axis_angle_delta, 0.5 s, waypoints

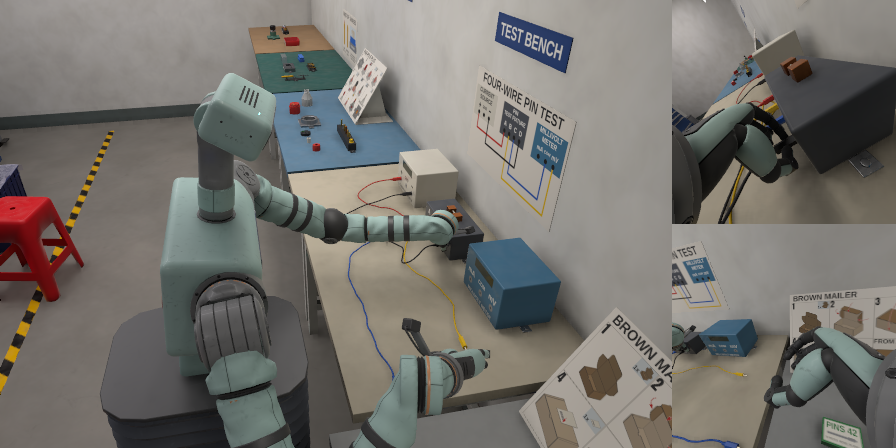R 419 -250 1055, 12 78 -61, 99 -15 0, 17, tips 14 19 90, 14 60 91, 6 37 62. L 647 347 854, 31 15 -94, 4 -99 -14, 4, tips 13 -27 90, 16 -50 94, 5 -38 52. Base. Camera 97 -833 1709, 16 84 -52, 98 -20 -1

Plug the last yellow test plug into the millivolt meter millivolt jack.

right position: -0.1 0.0 0.0; gripper: 1.7; thumb: 0.0 0.0 0.0; middle: 0.0 0.0 0.0
left position: -2.1 -5.8 2.7; rotation: -0.09 0.08 -0.99 18.5; gripper: 1.8; thumb: 0.1 0.9 0.1; index: -0.1 -1.1 -0.2; middle: 0.0 0.1 0.5
base: 0.0 0.0 0.0
